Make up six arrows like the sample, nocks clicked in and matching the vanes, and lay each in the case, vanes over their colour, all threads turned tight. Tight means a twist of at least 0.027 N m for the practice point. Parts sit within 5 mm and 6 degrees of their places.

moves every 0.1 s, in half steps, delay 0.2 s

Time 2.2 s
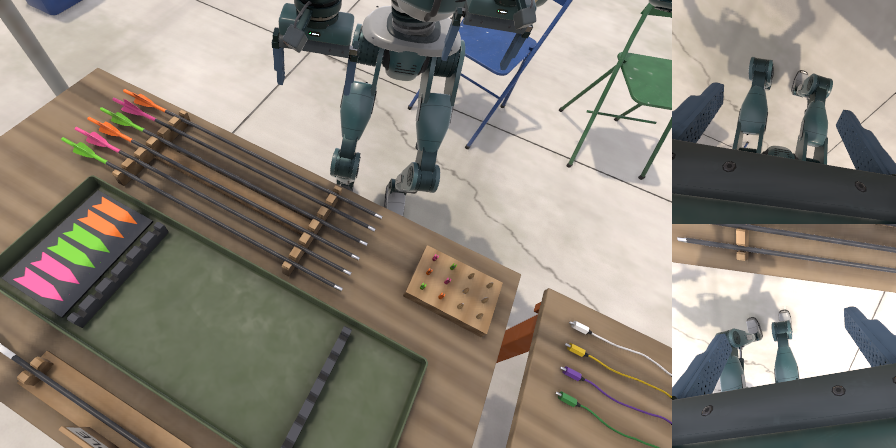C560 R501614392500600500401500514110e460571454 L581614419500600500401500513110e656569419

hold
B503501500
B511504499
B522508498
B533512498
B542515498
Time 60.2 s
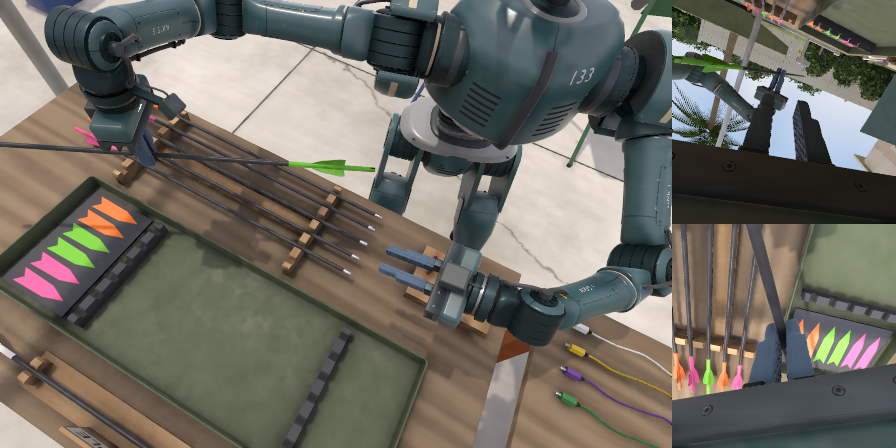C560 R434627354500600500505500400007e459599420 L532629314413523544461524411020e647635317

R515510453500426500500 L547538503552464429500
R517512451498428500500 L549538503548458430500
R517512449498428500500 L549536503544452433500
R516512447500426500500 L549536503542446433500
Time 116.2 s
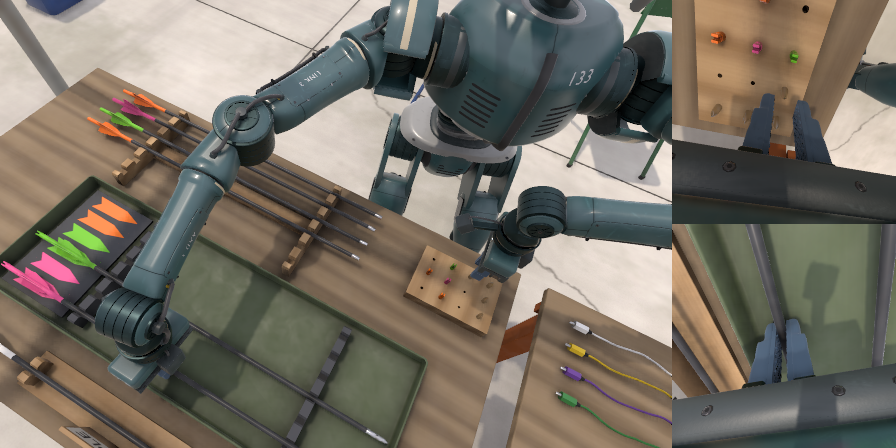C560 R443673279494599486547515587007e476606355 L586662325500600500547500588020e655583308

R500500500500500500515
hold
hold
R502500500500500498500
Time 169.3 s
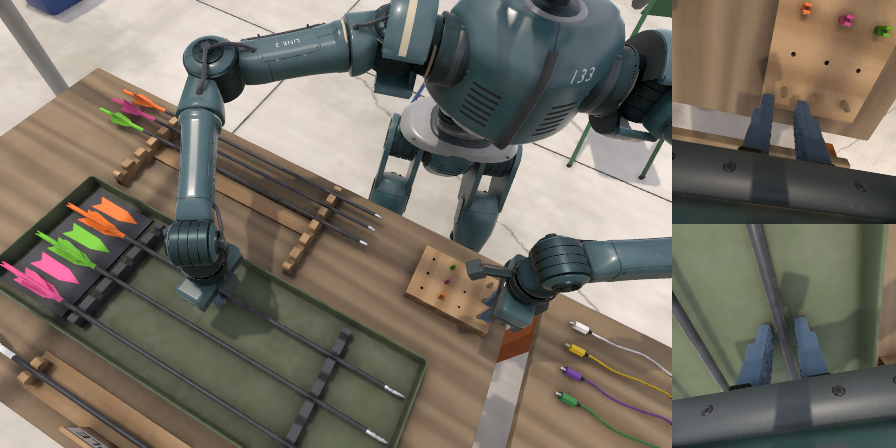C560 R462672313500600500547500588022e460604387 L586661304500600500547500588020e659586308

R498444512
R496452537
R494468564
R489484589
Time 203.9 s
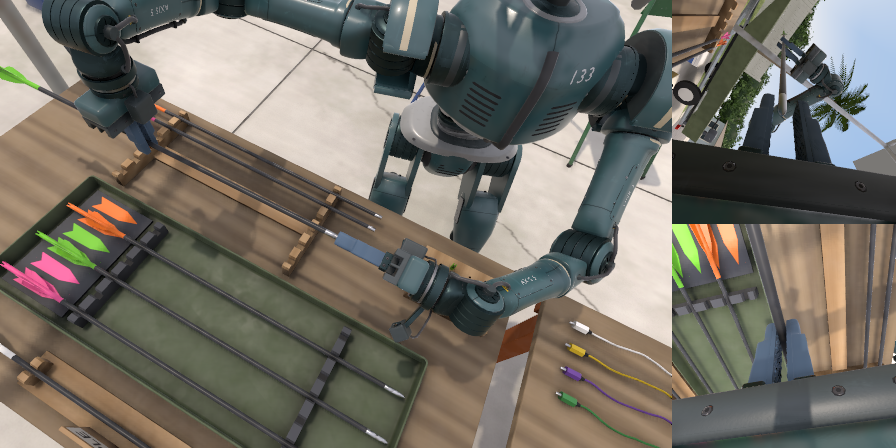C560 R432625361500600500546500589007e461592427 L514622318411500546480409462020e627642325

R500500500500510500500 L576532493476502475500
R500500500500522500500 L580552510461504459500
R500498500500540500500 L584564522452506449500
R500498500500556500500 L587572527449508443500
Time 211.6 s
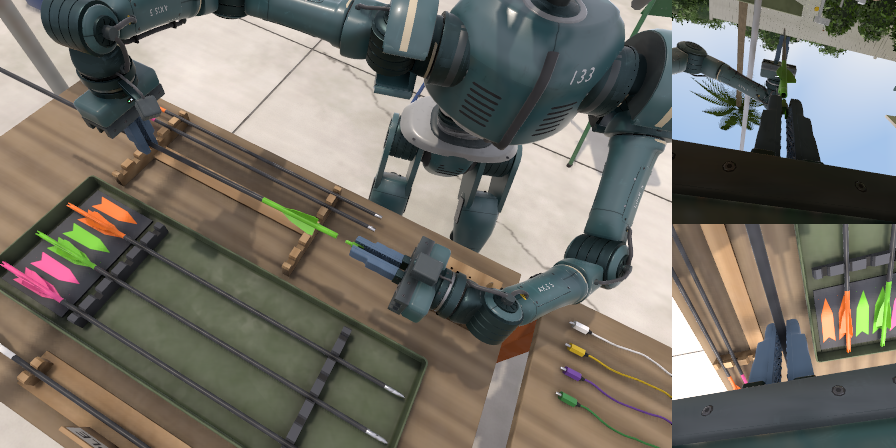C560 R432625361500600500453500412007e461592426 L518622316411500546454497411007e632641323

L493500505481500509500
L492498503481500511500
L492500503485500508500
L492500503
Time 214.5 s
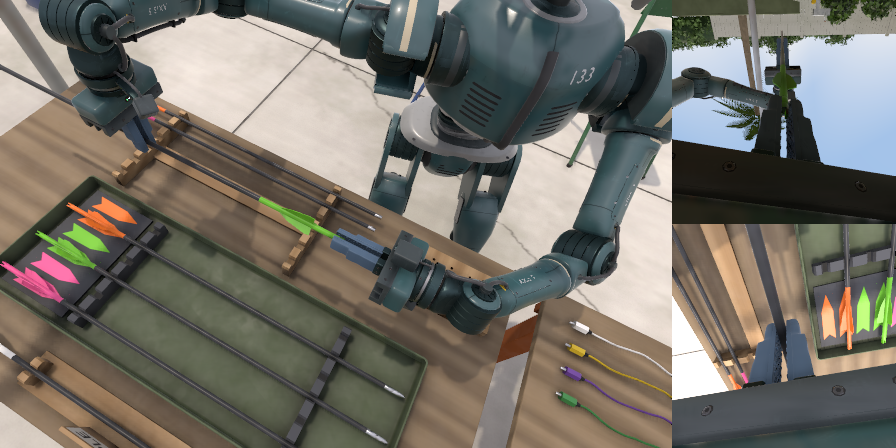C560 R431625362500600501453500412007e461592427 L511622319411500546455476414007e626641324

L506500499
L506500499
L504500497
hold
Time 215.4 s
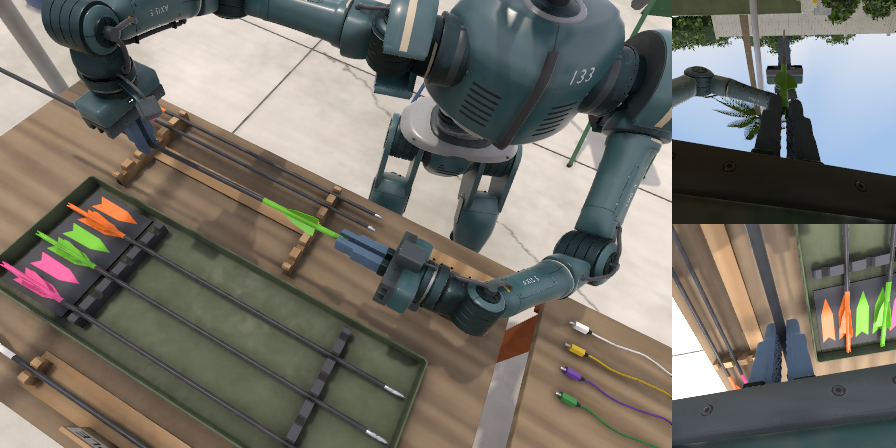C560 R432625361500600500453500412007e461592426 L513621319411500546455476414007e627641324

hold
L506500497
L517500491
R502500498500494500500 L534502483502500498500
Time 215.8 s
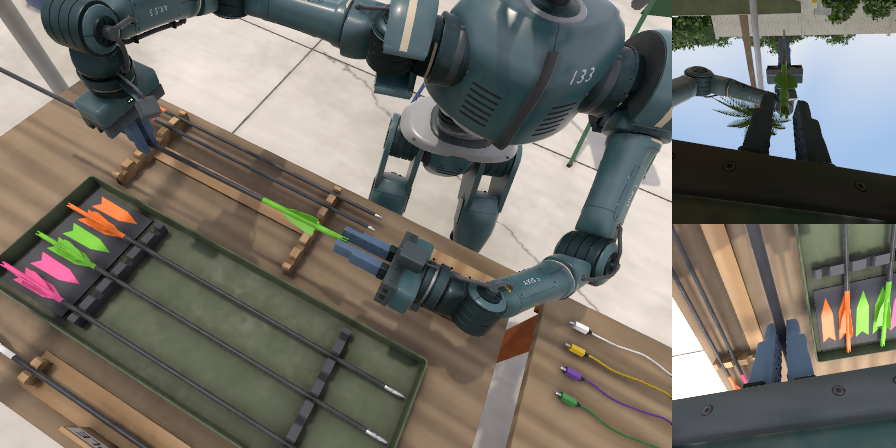C560 R432625361500600500453500412007e461592426 L513621319411500546455476414020e627641324

R503502493500482500500 L551504476507500493500
R506504487500466502500 L559510475517498479500
R509504480500448502500 L560520483530496459500
R512506474498436500500 L558530493544492443500
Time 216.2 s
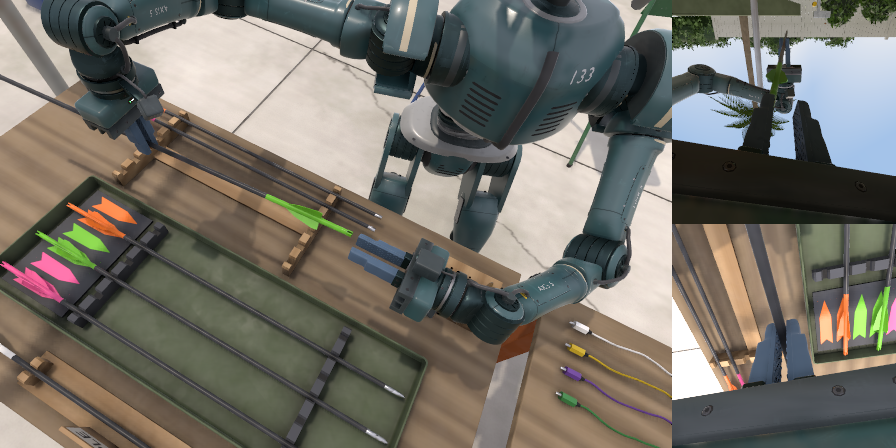C560 R432626361500600500459500409007e461592426 L520622315411501546455479413020e634641323

R514508470498430500500 L555536500552486431500
R515510467500428500500 L553538500556480427500
R517510463500428500500 L555538500556474427500
R518510461500428500500 L557538499552468429500
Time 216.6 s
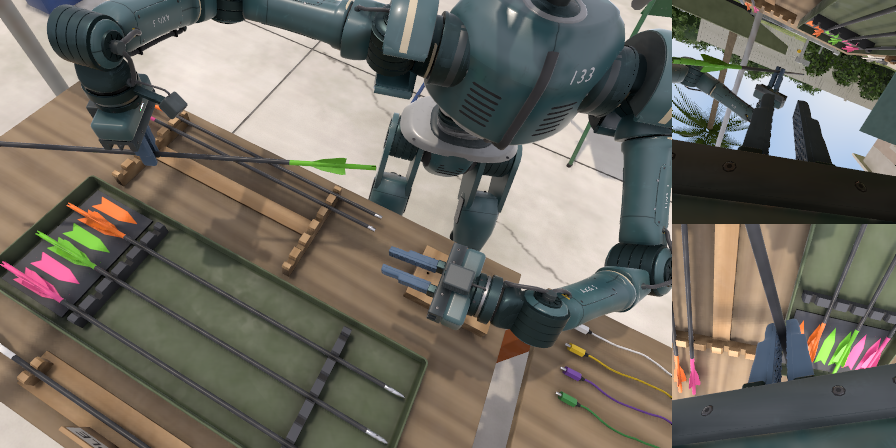C560 R434627355500600500505500400007e460593423 L533628313413523544461524411020e648634316

R518512459500428500500 L557538499548460430500
R520512457498428500500 L557536499546454432500
R520512457498426500500 L557536499544450433500
R521512454500426500500 L559538499540444433500
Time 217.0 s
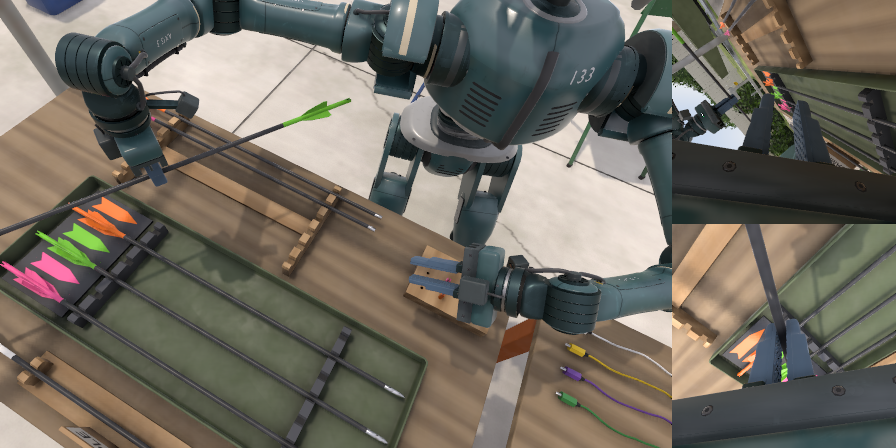C560 R438629347500600500558500418007e458594416 L546637313423551539509568427020e660620311

R523514452500428500500 L559536499537438436500
R523514450498428500500 L559536499533434438500
R522514448498426500500 L561534499527430441500
R522514448498426500500e499506454 L560534497524426444500
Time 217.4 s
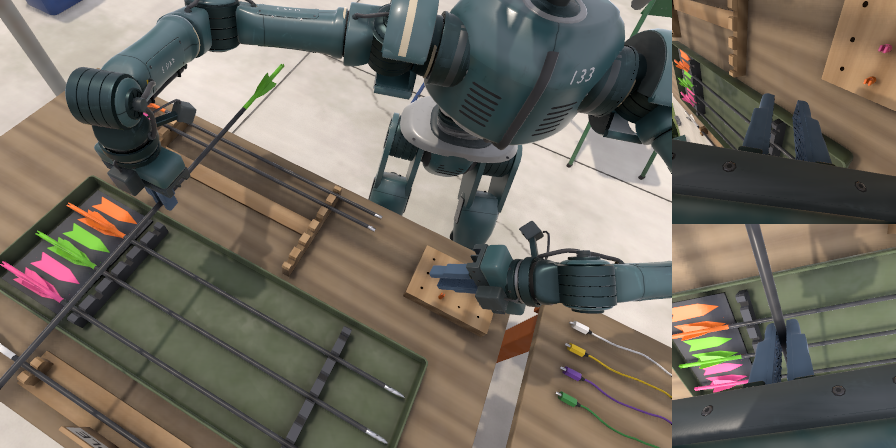C560 R443632336500600500593500462007e458597407 L559645313441575529567566466020e665606309

R524514448498426500500e501502453 L560534497518422447500
R524514446498426500500 L561532499513420450500
R524514444500426502500 L561532499507418452500e490458500
R526514443500428502500 L558530497502418457500e486460500
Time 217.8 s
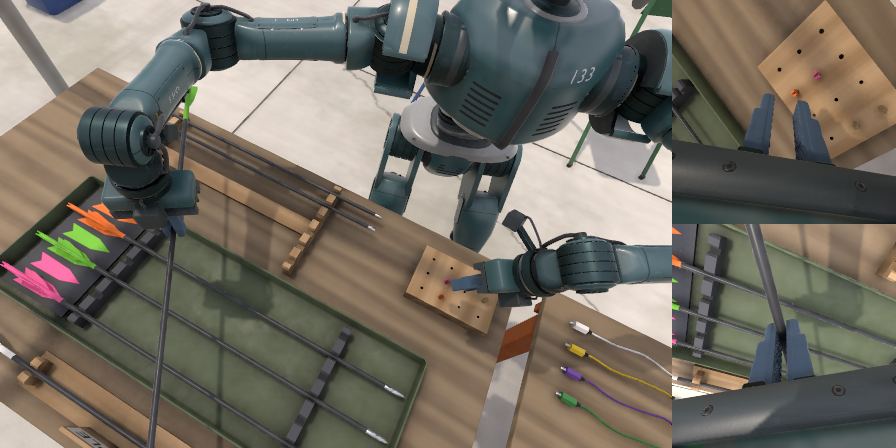C560 R448636325500600500598500518007e458598397 L572652313464592518592532522020e667596309

R526516443498428500500 L556528498496420462500
R524524448498432498500 L548524499493432469500
R520534457498444500500 L534516499495450479500
R514554470500462500500 L520508499496472486500
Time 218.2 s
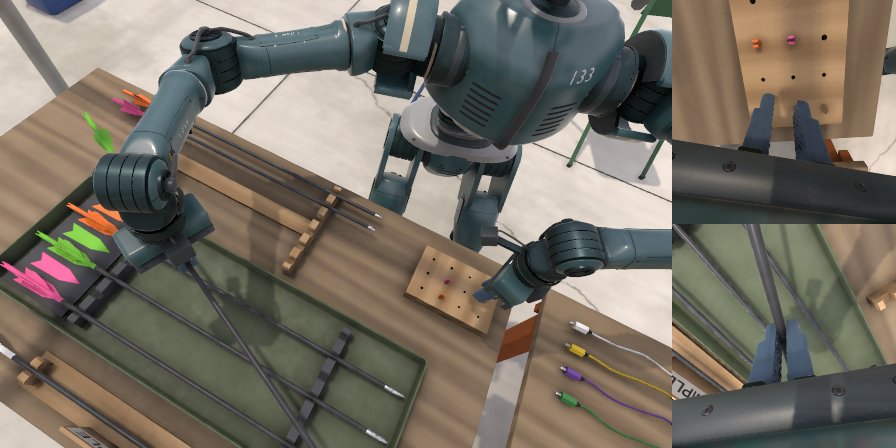C560 R454639312500600500573500569007e460601385 L586659312489599504567504574020e665587309

R508576485500480500500 L506504499497490494500
R503586493500492500500 L500500500
R500582500
R500564500
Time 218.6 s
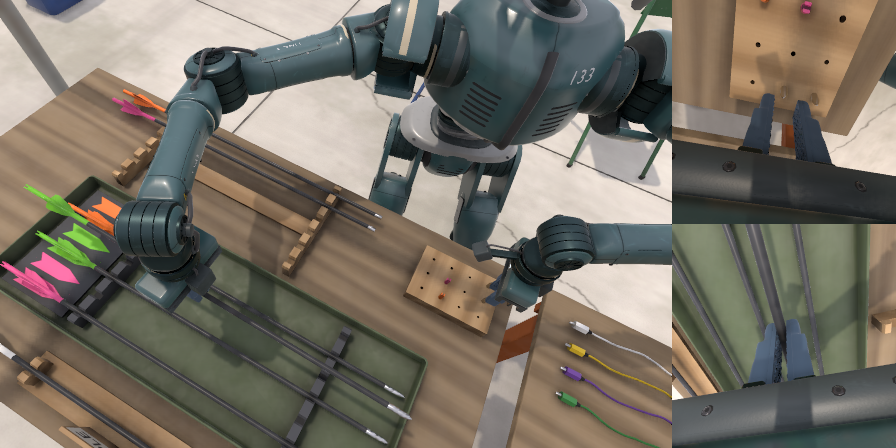C560 R457651305500600500548500588007e462605379 L591662312500600499547500588020e663586309

R500538500
R500518500
R500508502
hold
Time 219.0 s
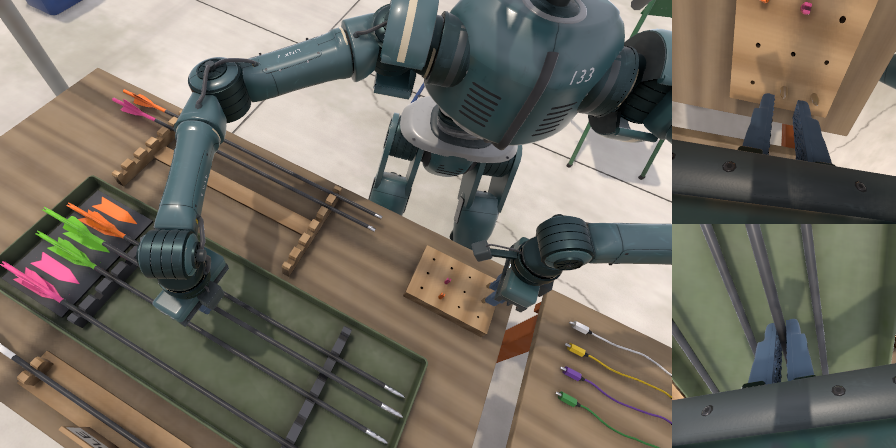C560 R457665305500600500547500588007e463609379 L591661312500600499547500588020e663585309

hold
hold
R500502498
R498508498
R498518498
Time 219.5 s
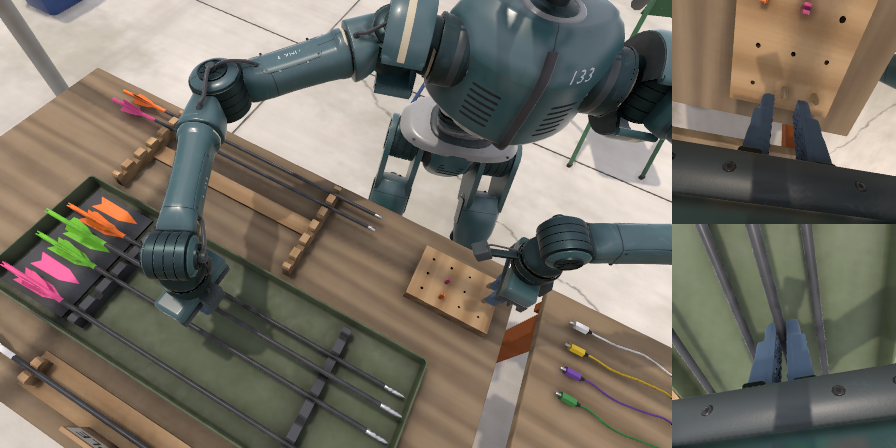C560 R457666305500600500547500588007e463609380 L591661312500600499547500588020e663586309

R498522498
R498522498
R500520498
R500514500
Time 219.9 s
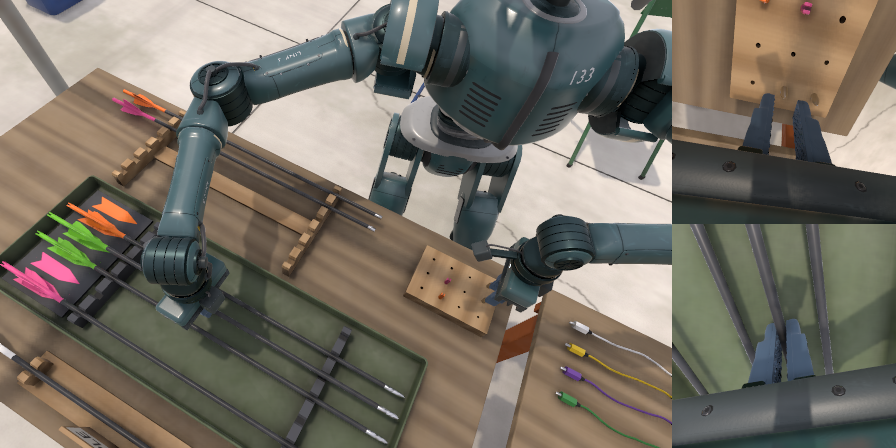C560 R457670305500600500547500588007e463610379 L591661312500600500547500588020e663586309

R500508500
hold
hold
hold
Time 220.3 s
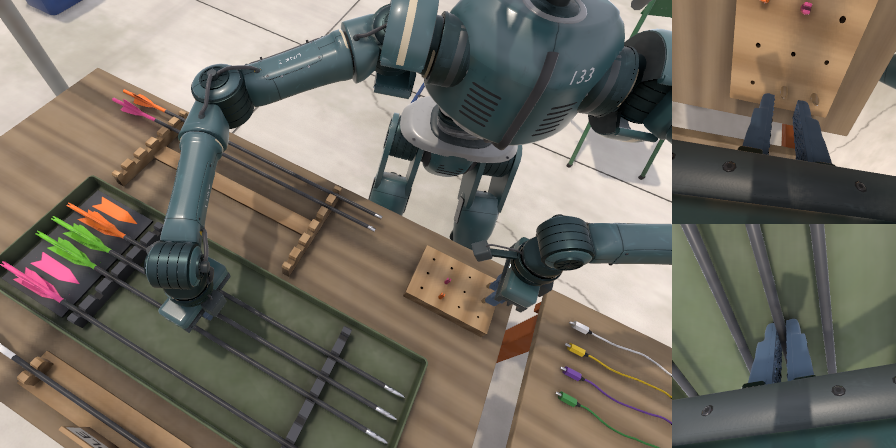C560 R457673304500600500547500588007e463611379 L591661312500600500547500588020e663586309

R500500500500500500515
hold
hold
hold
R500494500
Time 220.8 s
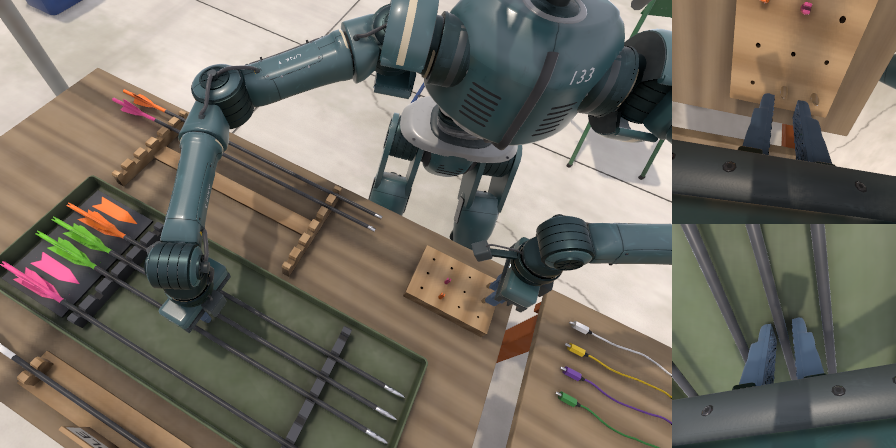C560 R457673304500600500547500588022e463611379 L591661312500600500547500588020e663586309

R500480500
R498462502
R499446508
R500446528
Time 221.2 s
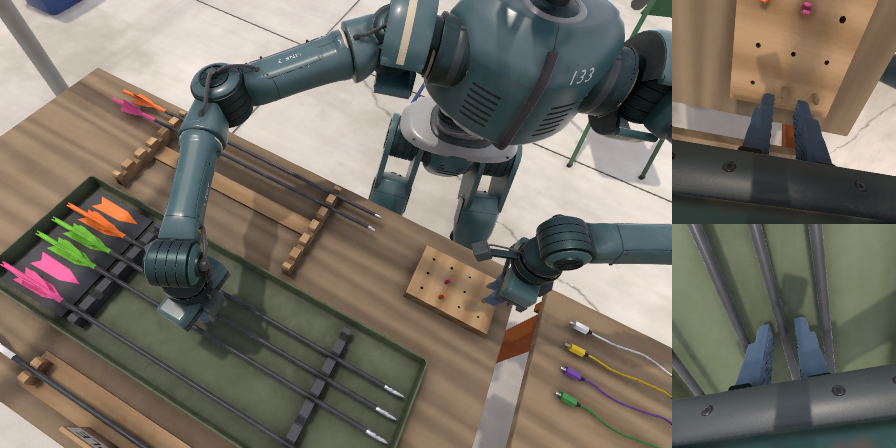C560 R457670304500600500547500588022e463611379 L591661312500600500547500588020e663586309

R501460557
R503480585
R502494605
R501500615
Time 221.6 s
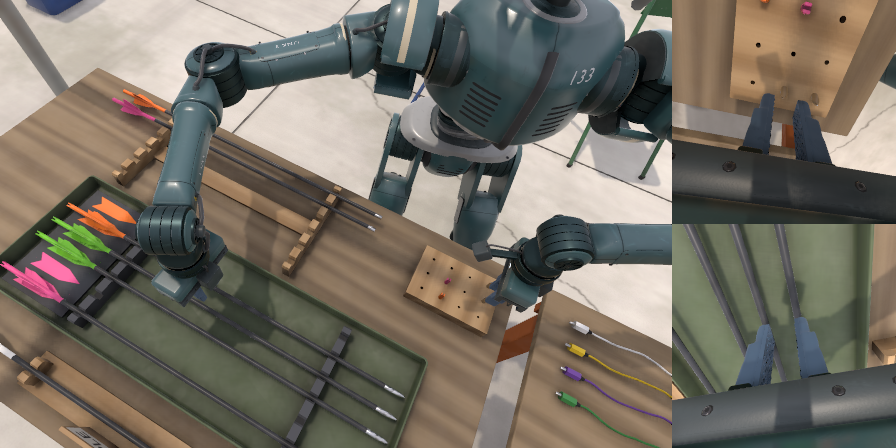C560 R457660313500600500547500588022e460607386 L591661312500600500547500588020e663586309

R504502617
R504502617
R502502617
R502502617e530448605
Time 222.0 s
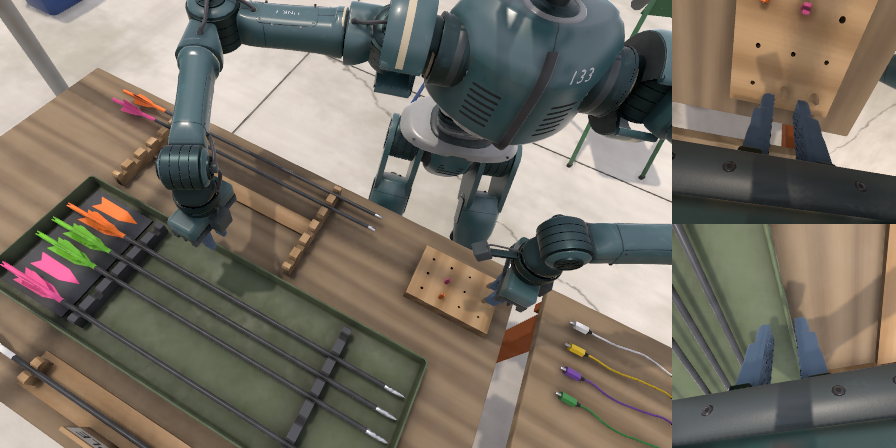C560 R457660339499600500547501588022e458598410 L591661312500600500547500588020e663586309

R502504619
R501504615
R501504615
R502506605
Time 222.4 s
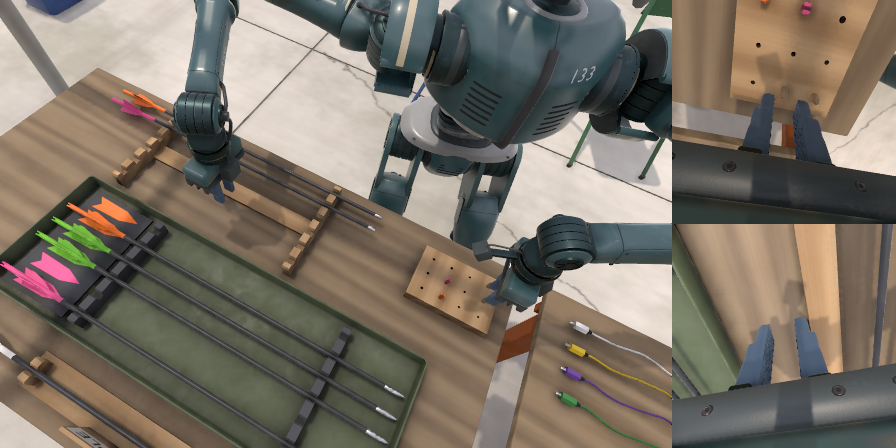C560 R458660365500600500547500588022e464586434 L591661312500600500547500588020e663585309

R502514593e554472563
R501516573
R501514544500500500500 L500500500
R501510522
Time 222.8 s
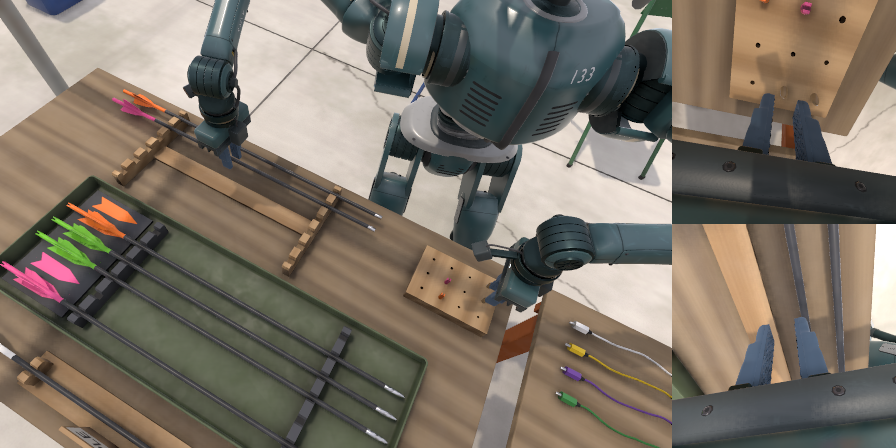C560 R458663388500600500547500588022e477576451 L591662312500600500547500588020e663585309

hold
hold
R498500500
hold
R500506500 L500504500
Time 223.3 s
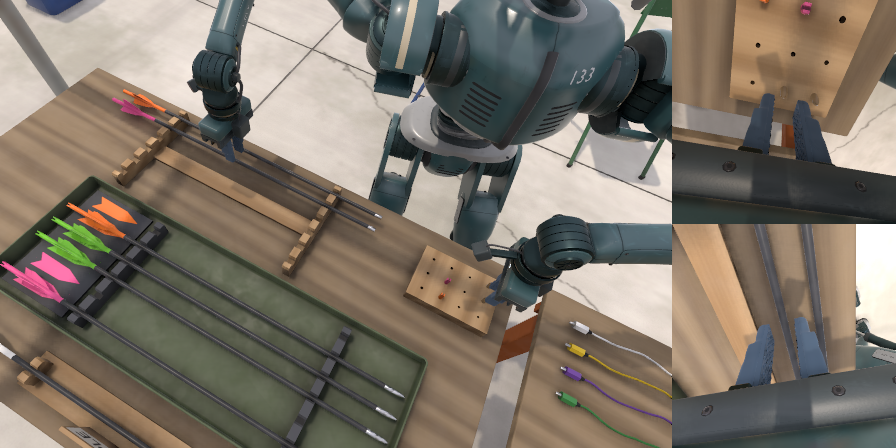C560 R458664392500600500547500588022e480575455 L591661312500600499547500588020e663586309

R500514500 L500508500
R498526500 L498516500
R498536500 L498524500
R500534500 L500528500
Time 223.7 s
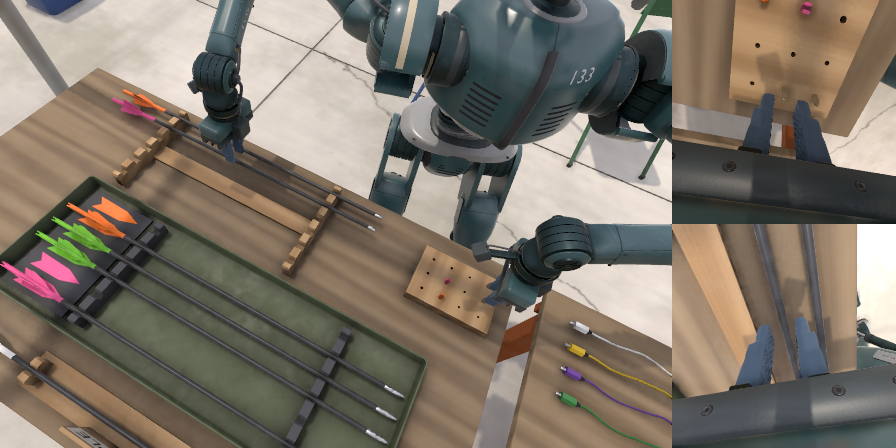C560 R458666392500600500547500588022e480575454 L591662312500600499547500588020e663586309

R500524500 L500528500
R500514500 L500524500
L500516500
L500508500
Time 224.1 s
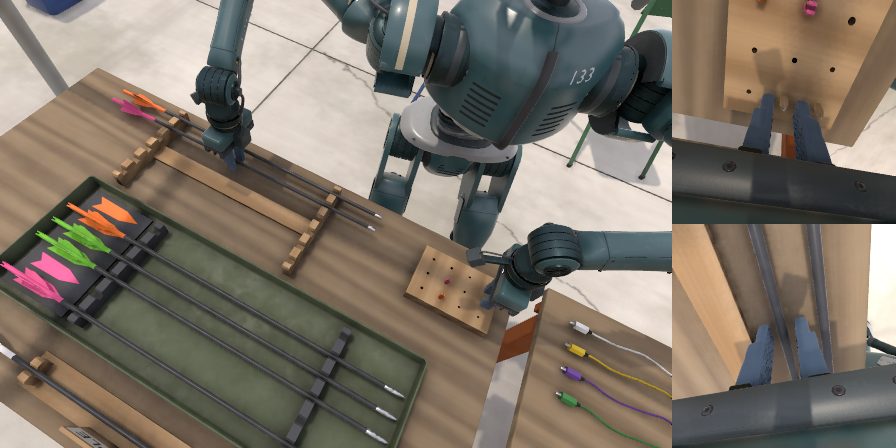C560 R458673392500600500547500588022e477576452 L590668312500600500547500588020e662589308

hold
hold
R500500500500500500478 L498500500502500500480
hold
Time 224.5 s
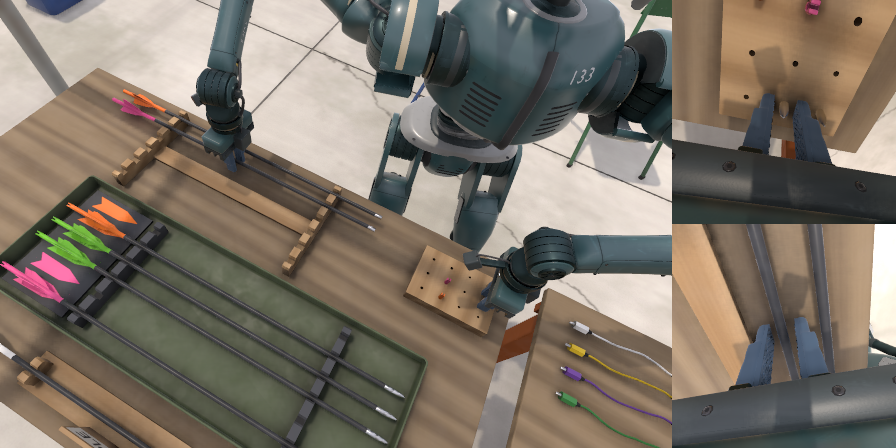C560 R458673392500600500547500588022e477577451 L590670312500600499547500588020e661591308

hold
hold
hold
hold
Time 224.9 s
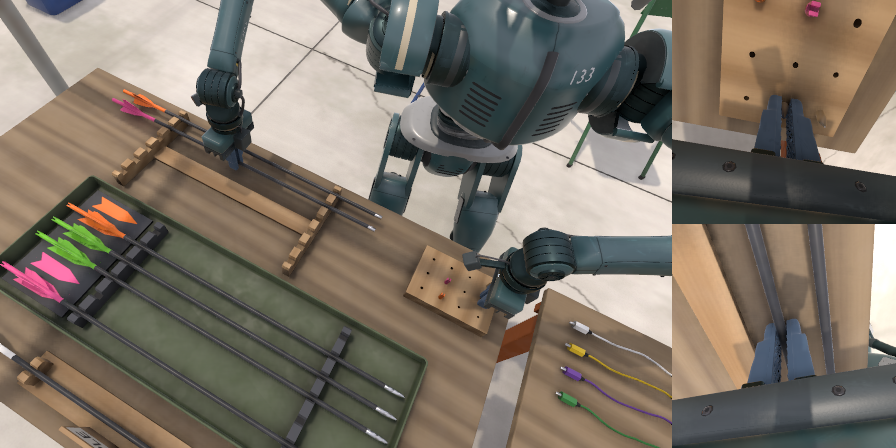C560 R458673392500600500547500588007e477577451 L590670312500600500547500588007e661591308

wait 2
R500492500 L502492500
R500480500 L500482500
R500466500e515496516 L500470500
R497454496 L498460500500496502500
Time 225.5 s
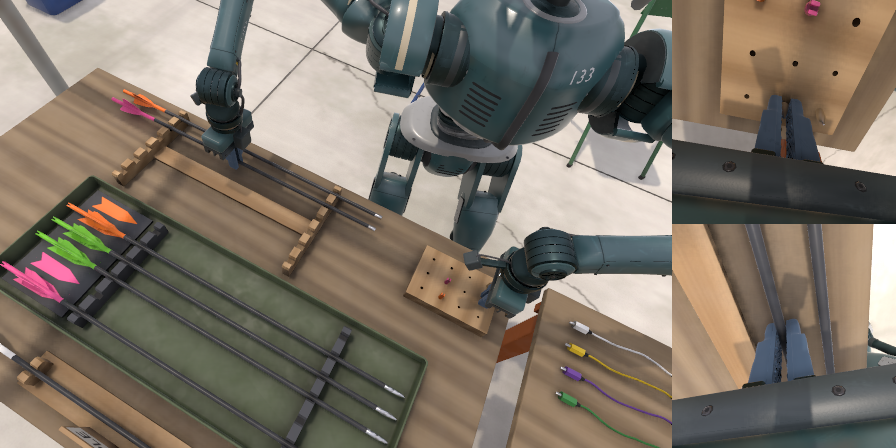C560 R458672392500600500547500588007e477576451 L590669312500600500547500588007e661590308

R488446486 L484456502505486509500
R476442473 L470458501513476516500
R463436457 L451460499520462527500
R456434448 L438464501527450532500e516514502
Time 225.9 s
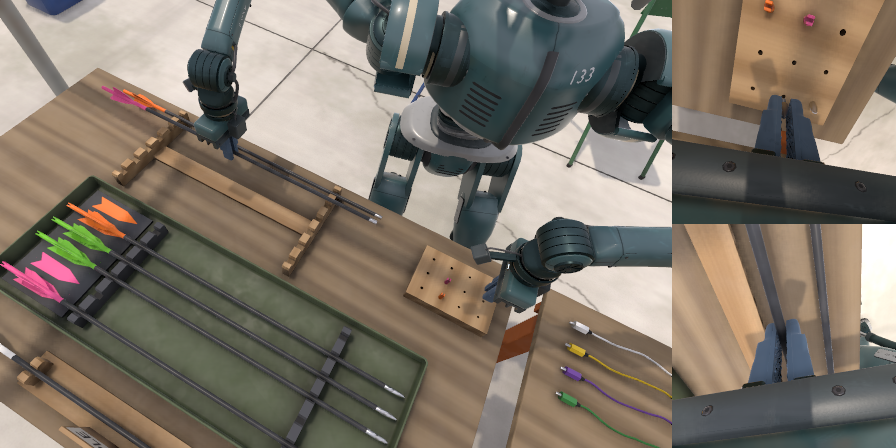C560 R456661390500600500547500588007e480575454 L588661312495600503540499592007e663587309

R458438448500498500500 L436468502533450531500e506502501
R460442451 L438470503535454529500e491450505
R458440452 L438466501537454529500e485430508
R452436449 L435462498543452528500e485456506
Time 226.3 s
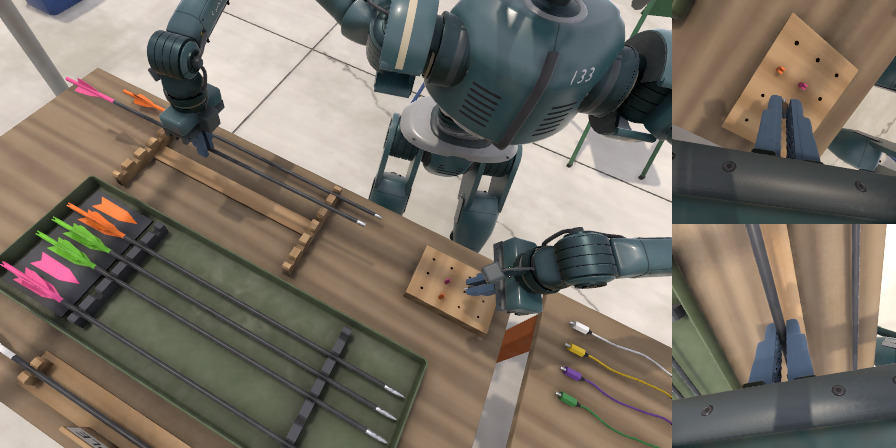C560 R447647379500600500546500589007e474577448 L575653313469593518507483598007e665588309

R453434444 L431460498553452526500e484484500
R455436446 L431458498557454526500e483502496
R461448457 L431456500560458523500e483512494
R473464470 L431456500564462523500e474522492
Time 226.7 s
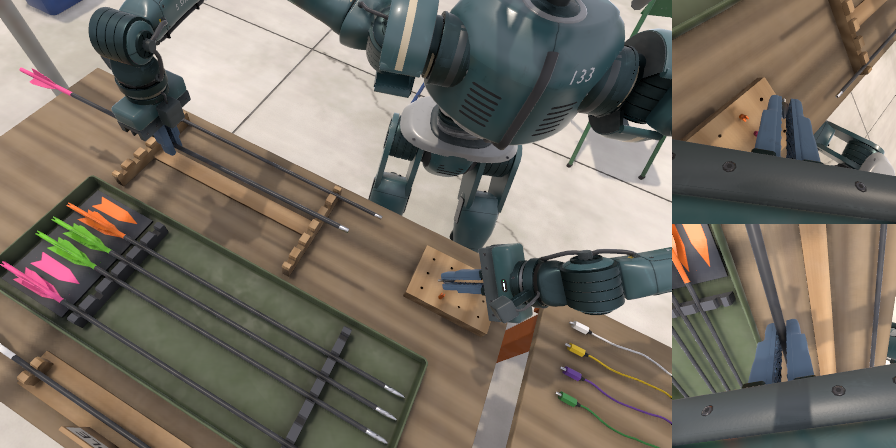C560 R437632367500600500546500589007e467581438 L560644312442575532479449583007e662578310

R485480484 L431456500566468520500e468526491
R495492493 L433454500570472520500e466530491
L433452500571476517500e460532492
L435452498575480517500e454538493
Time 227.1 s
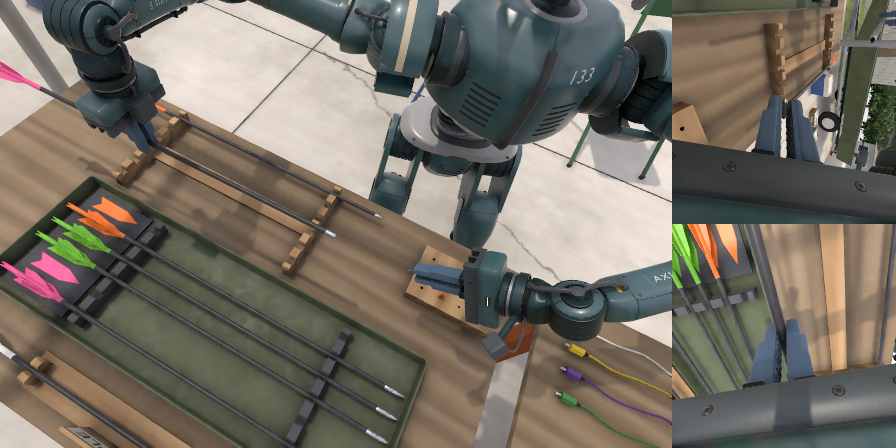C560 R432625361500600500547500589007e462586428 L544635312422545543472413542007e656582308

L435456500569486516500e453544495
L438464503559492513500e453542499
L443472509544496509500e450530502
L448484516523498505500e458516504
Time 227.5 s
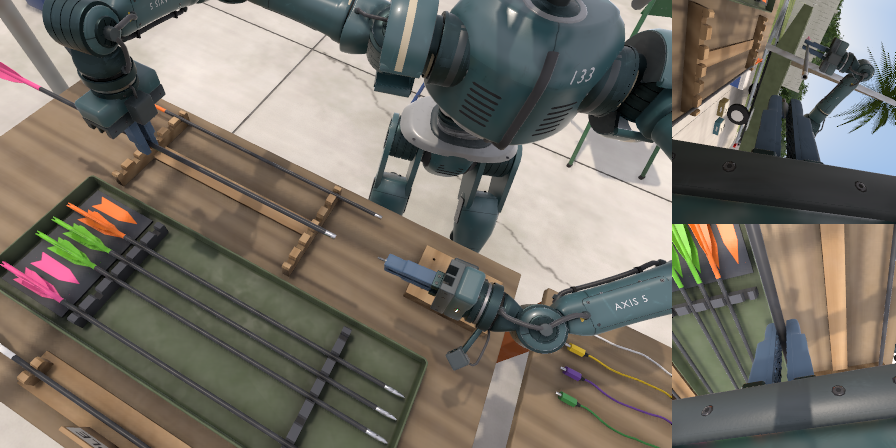C560 R432625361500600500547500589007e462586428 L530625312413511547481402488007e646590307

L459494520509498503500e468506505
L472498516
L485500508
L494500503
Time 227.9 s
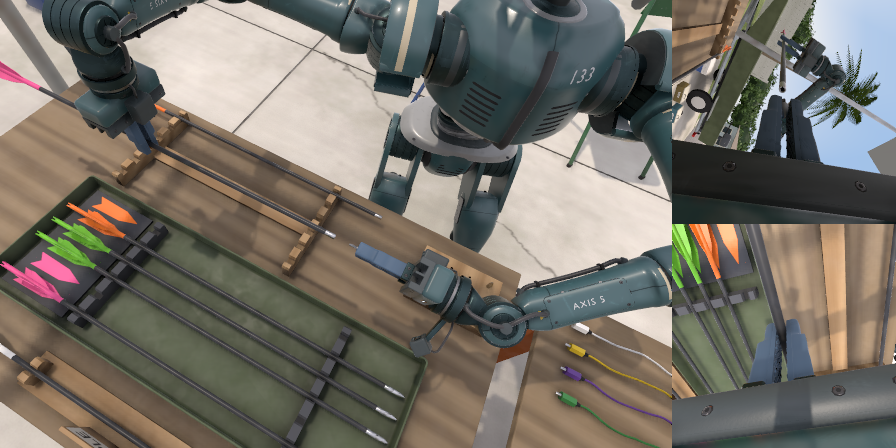C560 R432625361500600500547500589007e462586428 L520622315412500547485405472007e636594308

hold
L500500500
hold
L498500500
L496502503
L495502505
L493502505
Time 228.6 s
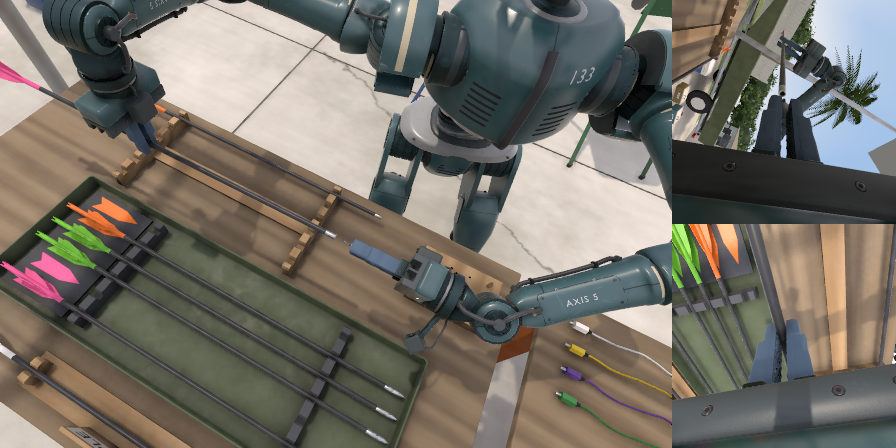C560 R432625361500600500547500589007e462586428 L518622316411500546486405473007e634594308

L492502503
L492502503
L493500505
L493500505
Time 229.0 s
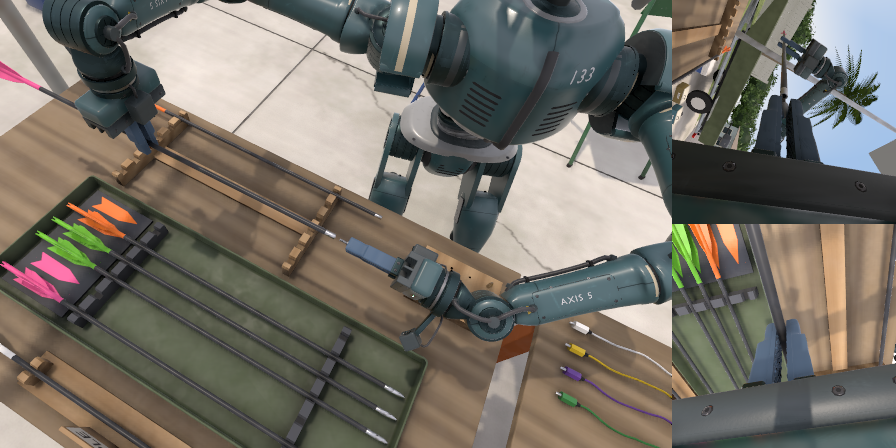C560 R432625361500600500547500589007e462586428 L517623317411500547486405473007e633595308

L491500505
L491500505
L492500503
L492500503
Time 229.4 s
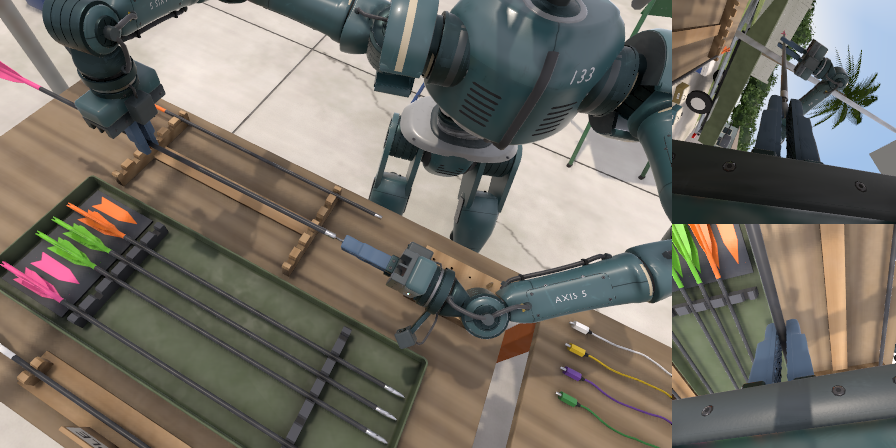C560 R432625361500600500547500589007e462586428 L515623318412500547486405473007e632595308

L493500505
L492500503
L494500503
hold
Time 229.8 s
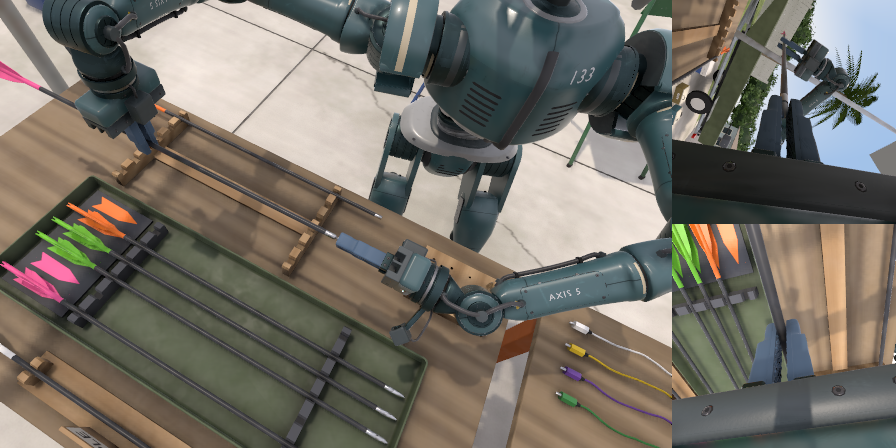C560 R432625361500600500547500589007e462586428 L513623319411500546485405473007e630595309

hold
L498500502457500523500
L498500502412500548500
R502500500 L500500502397500556500
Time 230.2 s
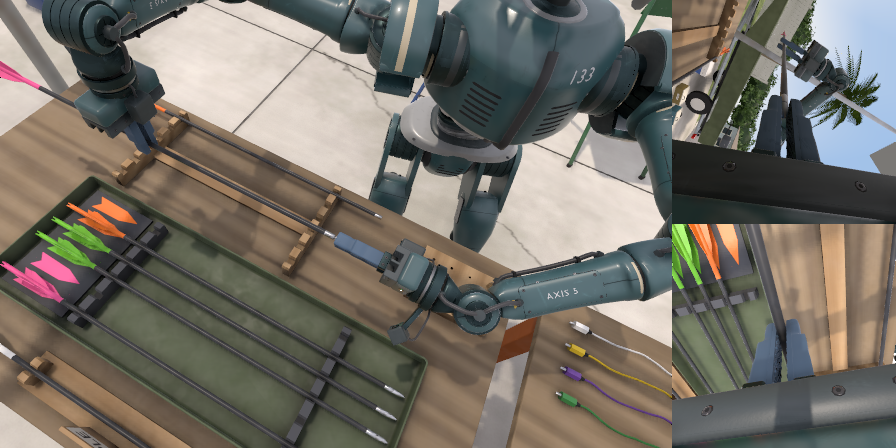C560 R432625361500600500547500588007e462586428 L512623319411500546488404477007e630595309

L498500500395500556500
L498500500397500554500
L498500500399500554500
L500500502397500556500
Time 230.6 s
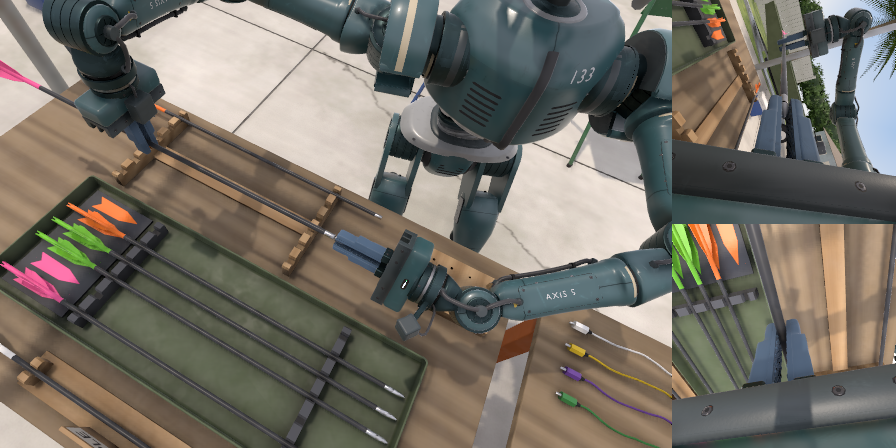C560 R432625362500600500547500588007e462586428 L512623319411500547527418551007e632603309

L500500502397500556500
L498500500397500554500
L498500500397500554500
L498500500397500556500
